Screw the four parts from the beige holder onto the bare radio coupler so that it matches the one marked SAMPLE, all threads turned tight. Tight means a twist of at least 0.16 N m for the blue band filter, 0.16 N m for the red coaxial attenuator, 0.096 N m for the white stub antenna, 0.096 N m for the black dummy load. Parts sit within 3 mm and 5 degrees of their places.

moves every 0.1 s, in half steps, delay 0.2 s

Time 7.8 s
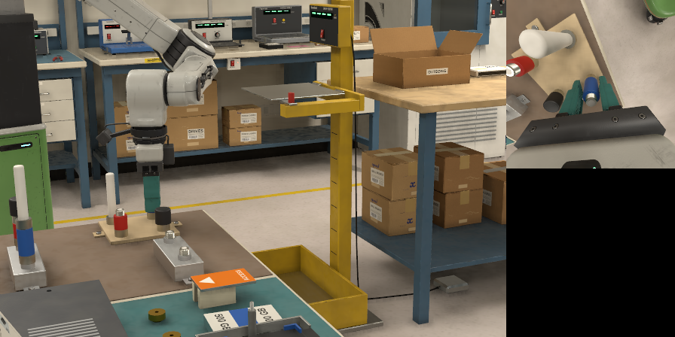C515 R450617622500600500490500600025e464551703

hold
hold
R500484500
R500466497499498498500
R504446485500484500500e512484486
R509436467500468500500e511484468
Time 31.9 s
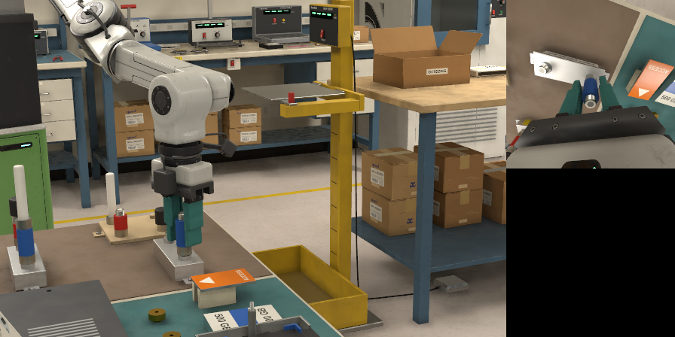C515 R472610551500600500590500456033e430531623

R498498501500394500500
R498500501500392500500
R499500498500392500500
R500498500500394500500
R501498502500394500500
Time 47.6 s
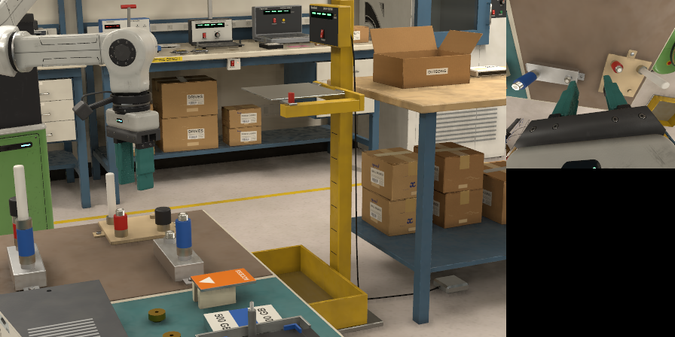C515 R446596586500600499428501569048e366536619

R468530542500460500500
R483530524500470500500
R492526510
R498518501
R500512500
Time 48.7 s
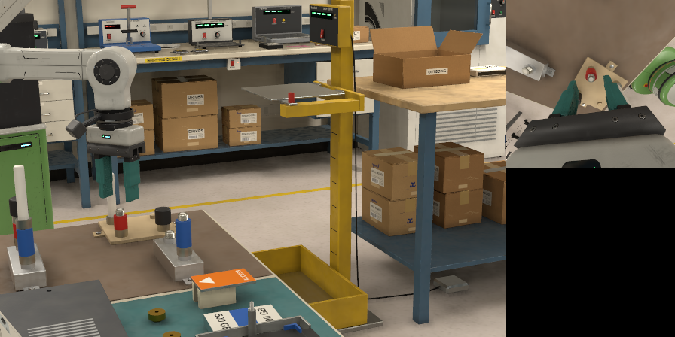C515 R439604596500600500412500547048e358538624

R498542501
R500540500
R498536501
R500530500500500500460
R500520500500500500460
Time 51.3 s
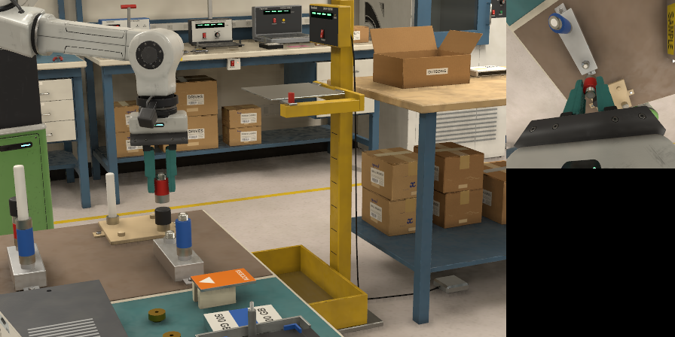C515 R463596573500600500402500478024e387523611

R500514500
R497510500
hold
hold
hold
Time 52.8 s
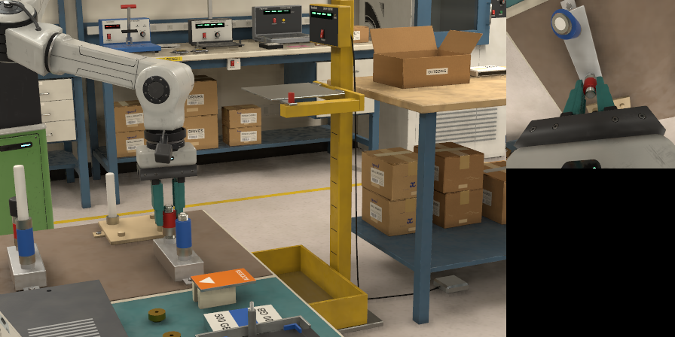C515 R464609572500600500403500475024e391530613

hold
R500504500500546500500e500508503
R500504500500592500500
R501504502500612500500
R500504500500614500500e501524512
R500504500500614500500
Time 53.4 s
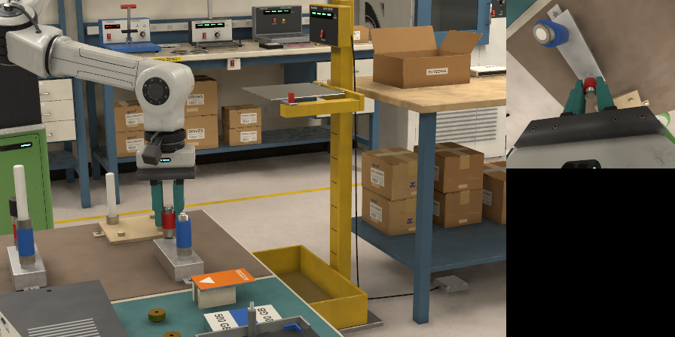C515 R464609572500600500401500516024e391533614

R500504500500614500500
R500504500500616500500e505528514
R500504500500616500500
R500504500500616500500
R500504500500614500500e509528516
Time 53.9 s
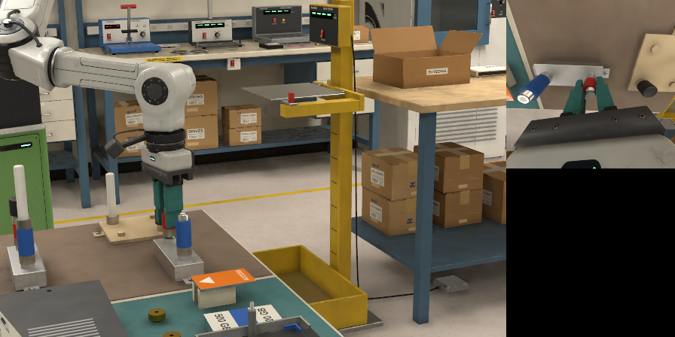C515 R464609572500600500463500593024e392539618

R500504500500614500500
R500502500500616500500
R500502500500616500500e511526516
R500502500500614500500
R500502500500614500500
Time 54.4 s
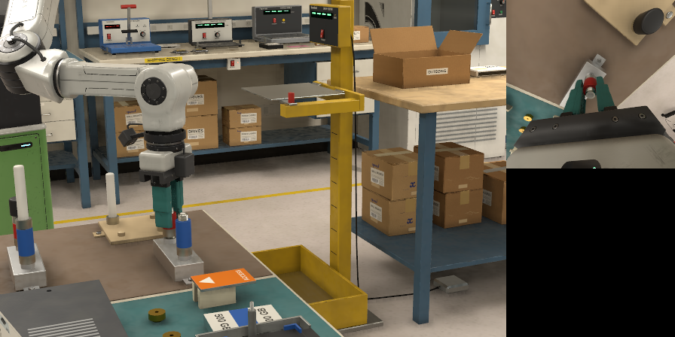C515 R464609572500600500561500579024e394546622

R500502500500616500500e515524519
R500500500500616500500
R500500500500616500500
R500500500500614500500e519522521
R500500500500614500500
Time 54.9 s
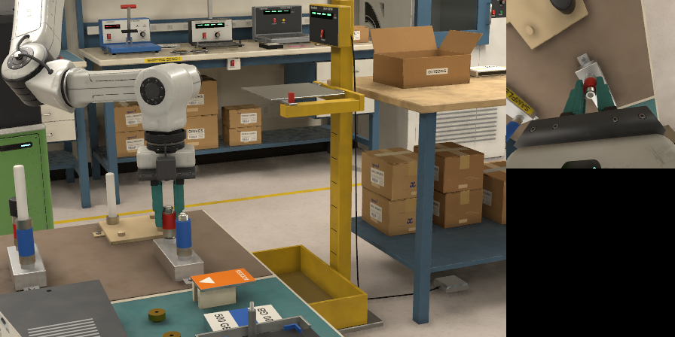C515 R464609572500600500599500488024e398553627

R500500500500614500500e518516519
R500500500500614500500
R500500500500614500500
R500500500500606500510e519514516
R500500500500568500500
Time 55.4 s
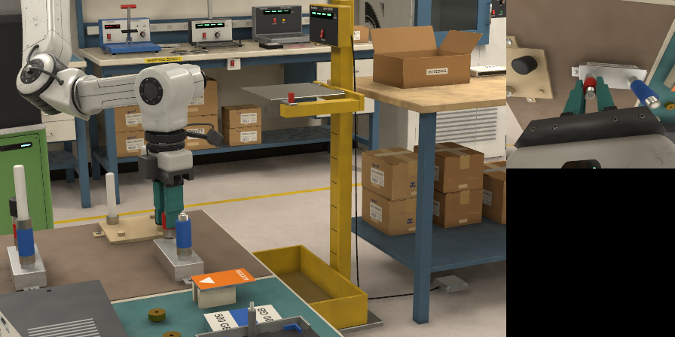C515 R464610572500600500540500409024e404558632

hold
hold
hold
hold
hold
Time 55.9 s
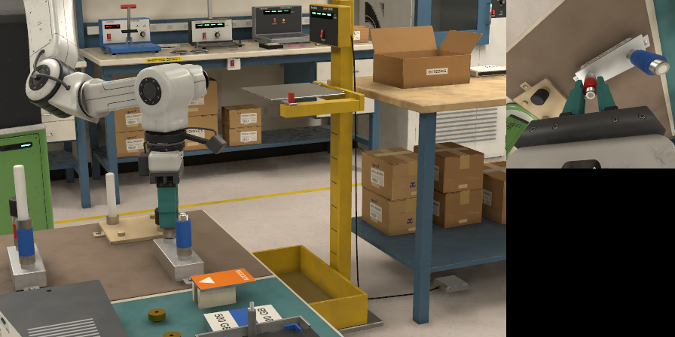C515 R464610572500600500501500400033e405559633

hold
R500500500500456500500
R500500500500414500500
R498498501500394500500e477486482
R500498503500392500500
R500498500500392500500
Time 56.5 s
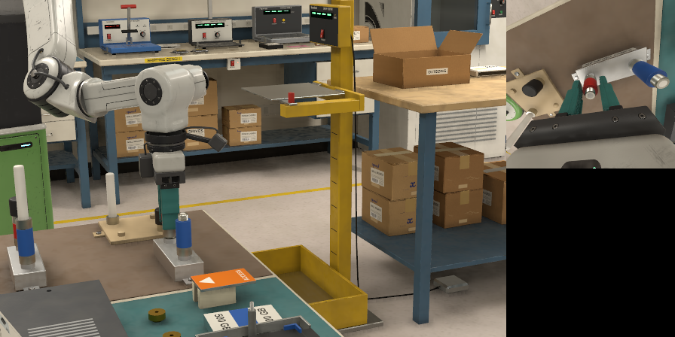C515 R464610572500600500549500413034e402557631

R500500500502392499500e481480479
R500498500502392499500
R497500500500394500500e481478479
R500500500500394500500
R499498498500392500500
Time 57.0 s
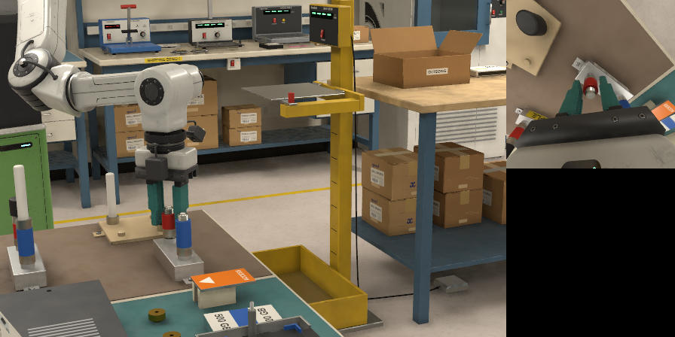C515 R464610572500600500599500483034e397552626

R501498502500392500500e485474479
R501498502500392500500
R498500501500392500500
R500500500500392500500e490474482
R500498500500394500500
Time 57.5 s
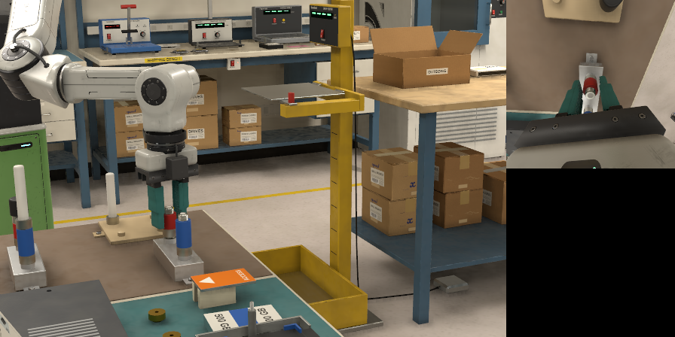C515 R464610572500600500562500579034e393546622

R497498500500394500500
R498500501500392500500e493474483
R500498500500392500500
R501498502500392500500
R501498502500392500500e497472485
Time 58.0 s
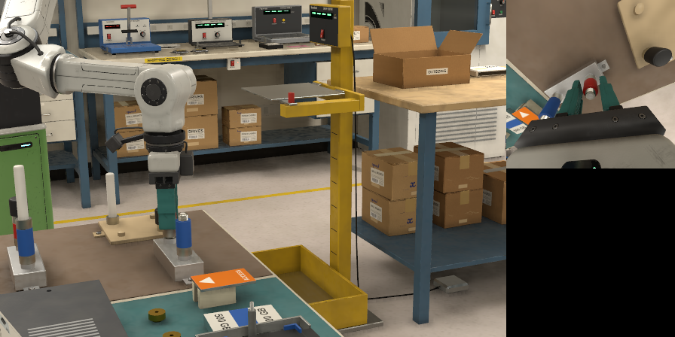C515 R464610572500600500478500598034e391539617

R500500500500392500500
R499498498500394500500
R500500500500394500500
R500498500500392500500e501474487
R500498500500392500500
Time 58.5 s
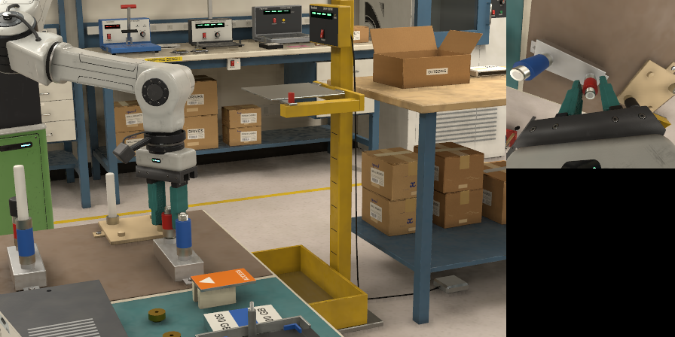C515 R464610572500600500404500528034e391533614

R500498500500392500466
R501500502500392500500e501476492
R500500500500406500500
R500498500500482500500
R498500501500564500500
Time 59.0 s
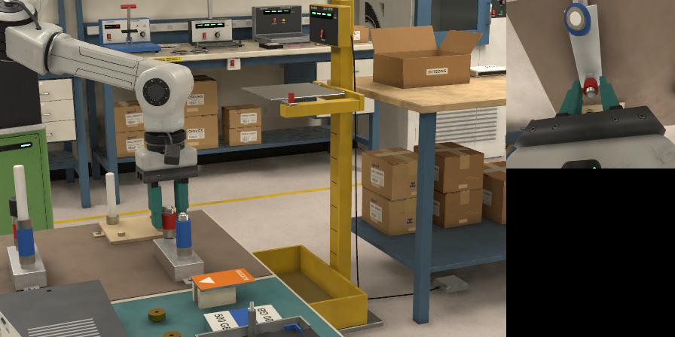C515 R464610572500600500417500444031e391527612

R498500501500606500500e497520507
R500500500500614500500
R500500500500616500500
R500500500500616500500e498520511
R500500500500616500500
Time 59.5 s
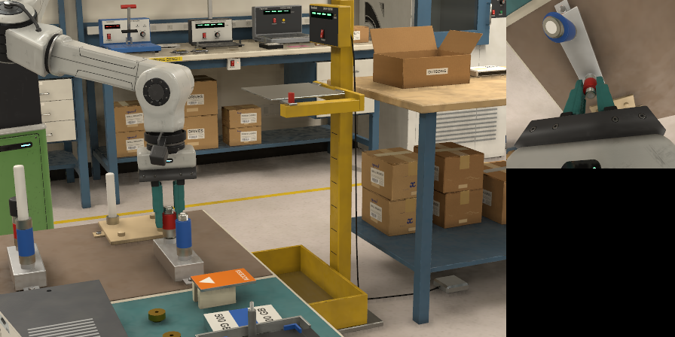C515 R464610572500600500400500504024e391532614

R500500500500614500500
R500500500500614500500
R500500500500614500500e500524514
R500500500500614500500
R500500500500614500500
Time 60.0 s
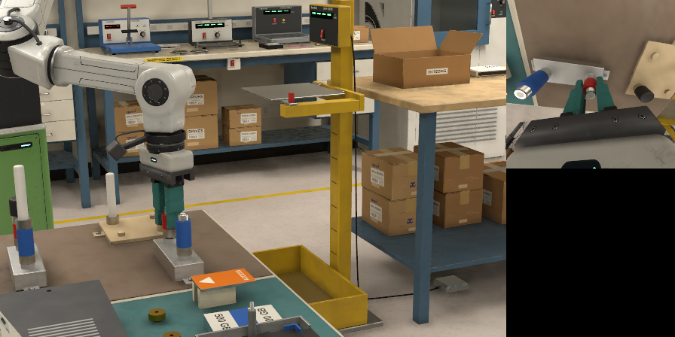C515 R464610572500600500463500593024e391538617

R500500500500616500500
R500500500500616500500e509526516
R500500500500614500500
R500500500500614500500
R500500500500614500500e513524518
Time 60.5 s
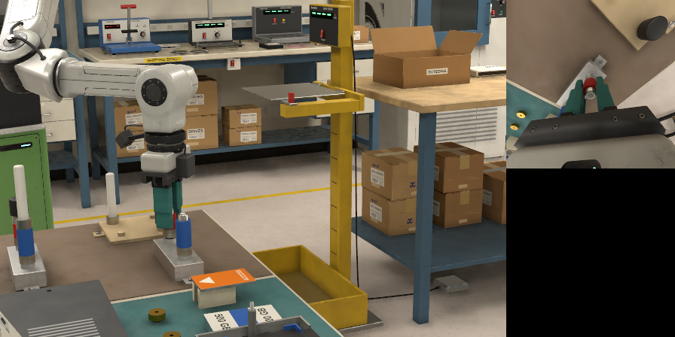C515 R464610572500600500553500585024e394546621

R500500500500614500500
R500500500500614500500
R500500500500616500500e515522519
R500500500500616500500
R500500500500614500500
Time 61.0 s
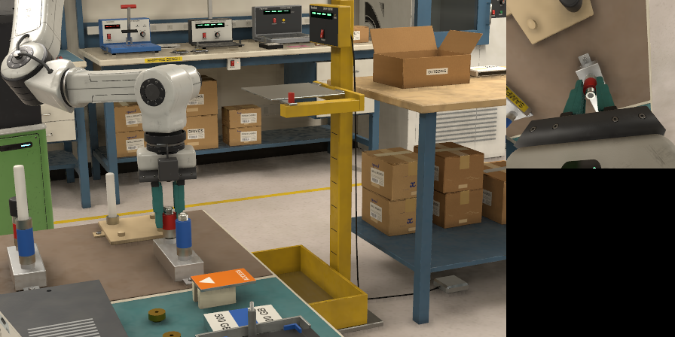C515 R464610572500600500600500497024e398552627

R500500500500614500500e518518519
R500500500500614500500
R500500500500614500500
R500500500500614500500e520516518
R500500500500614500500
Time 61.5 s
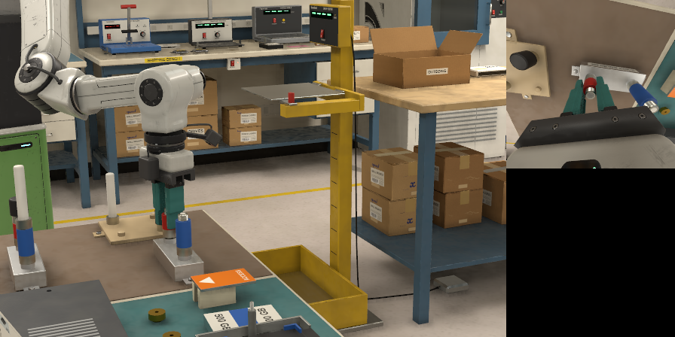C515 R464610572500600500548500412024e403557632

R500500500500608500510
R498500501500568500500
R498500501500526500500
hold
hold
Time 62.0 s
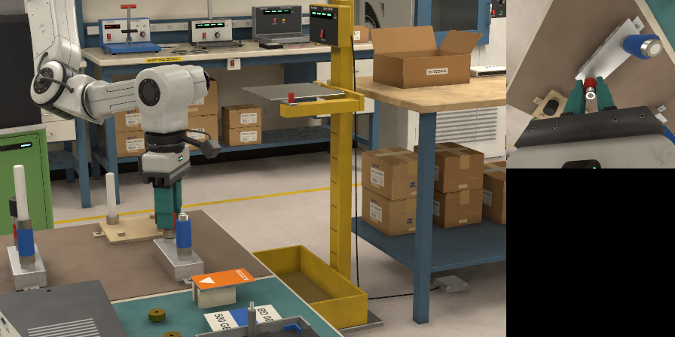C515 R464610572500600500468500405024e407560635

hold
hold
hold
R500498500500454500500e486492488
R500498500500408500500
R499498498500388500500
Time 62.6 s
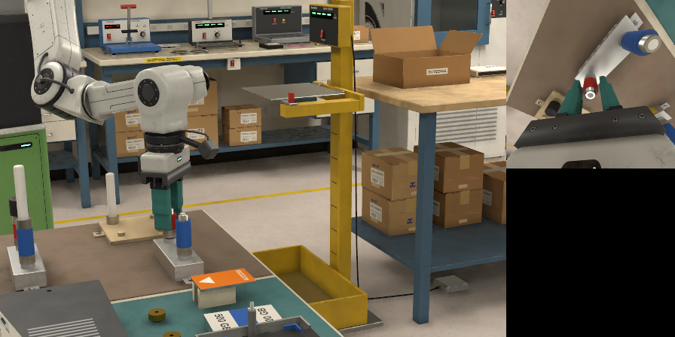C515 R464610572500600500470500404034e406560635

R503500500500386500500e479484480
R500500500500386500500
R497498500500386500500
R500498500500386500500e479478480
R500498500500386500500
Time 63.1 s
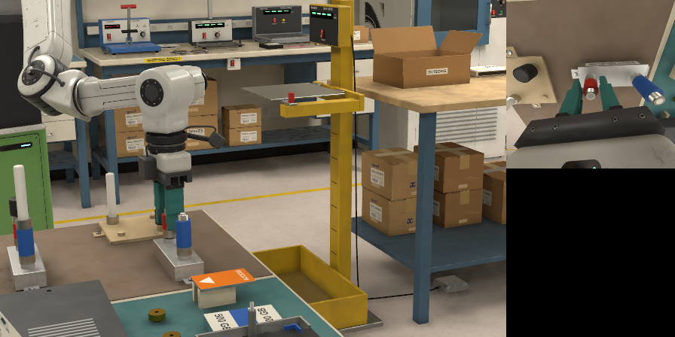C515 R464610572500600500573500432034e401556630

R500500500502386499500
R501500502502386499500e482476478
R500498500500388500500
R497498500500388500500
R498500501500386500500e485474479
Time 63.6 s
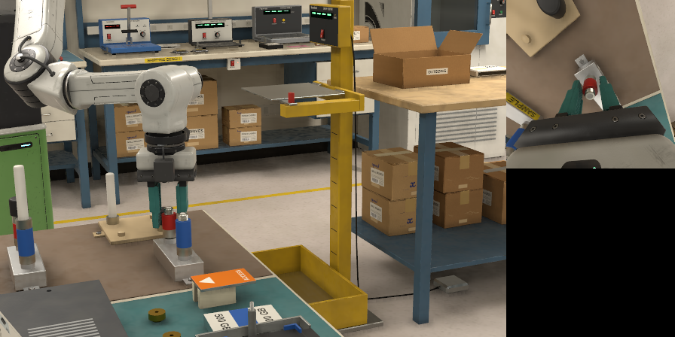C515 R464610572500600500598500518034e396550624

R500498500500386500500
R500498500500386500500
R501498502500386500500e492472481
R500500500500386500500
R500498500500388500500
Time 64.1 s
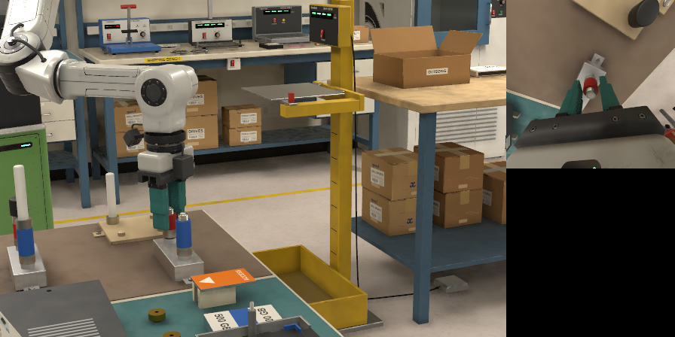C515 R464610572500600500525500597034e392543620

R500500500500388500500e491470484
R500498500500386500500
R498498501500386500500
R501498502500386500500
R500498500500386500500e498472487
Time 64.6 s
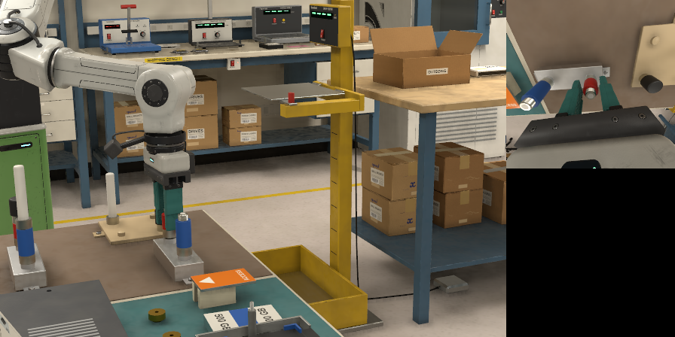C515 R464610572500600500429500571034e391536616

R500498500500386500500
R500500500500386500500
R500500500500386500466e501476492
R500498500500386500500
R498498501500402500500
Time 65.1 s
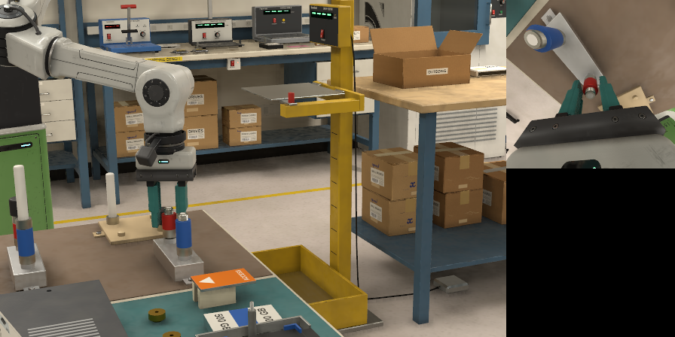C515 R464610572500600500401500485034e391529613

R500500500500478500500e500494497
R500500500500562500500
R500500500500606500500
R500500500500616500500e497522510
R500500500500616500500
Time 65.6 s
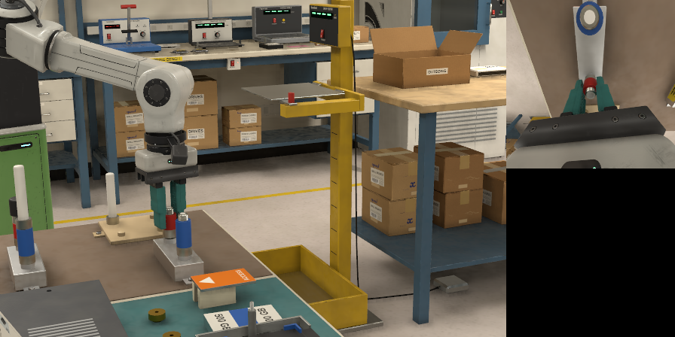C515 R464610572500600500406500466024e391529613

R500500500500616500500
R500500500500614500500e501524512
R500500500500614500500
R500500500500614500500
R500500500500614500500e503526515
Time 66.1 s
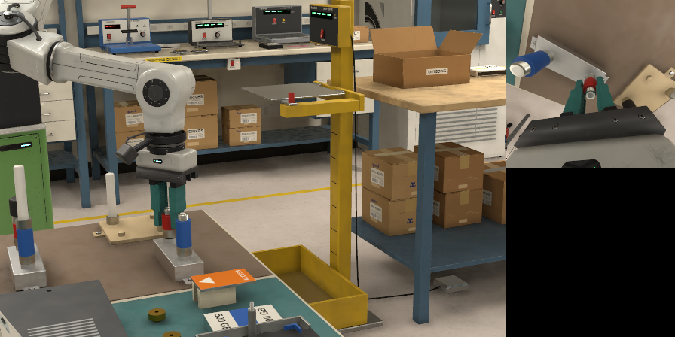C515 R464610572500600500431500572024e391536615

R500500500500616500500
R500500500500616500500e505524514
R500500500500614500500
R500500500500614500500
R500500500500614500500e508526519
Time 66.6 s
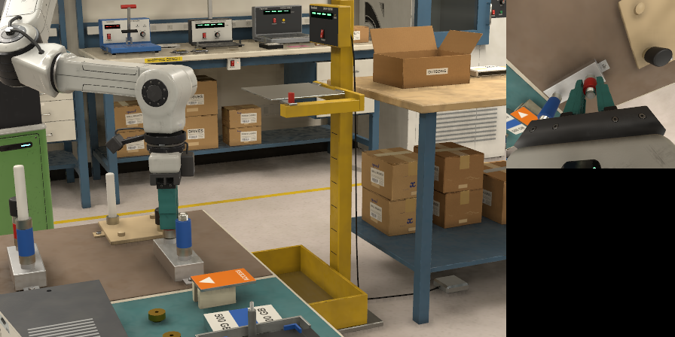C515 R464610572500600500518500598024e393543619

R500500500500614500500
R500500500500614500500
R500500500500616500500e514526520
R500500500500616500500
R500500500500614500500
